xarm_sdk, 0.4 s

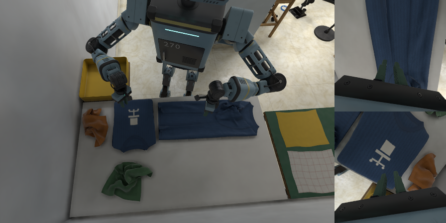R 436 -264 174, 26 1 -97, 91 -35 24, 20. L 356 236 175, 25 0 -97, -97 0 -25, 20. Base. Camera 756 93 1114, -34 -9 -94, -27 96 1
right.set_servo_cartesian([435.7, -264.2, 173.8, 166.0, -5.6, 70.4])
right.set_gripper_position(158)
left.set_servo_cartesian([356.0, 236.0, 175.3, -165.4, 0.0, -90.1])
left.set_gripper_position(156)
base.move(0.0, 0.0, 0.0)

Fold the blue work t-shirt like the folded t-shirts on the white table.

right.set_servo_cartesian([434.5, -261.3, 175.6, 165.8, -5.4, 70.4])
left.set_servo_cartesian([354.7, 238.9, 175.5, -165.2, -0.3, -90.2])
base.move(-0.7, 1.6, 0.2)
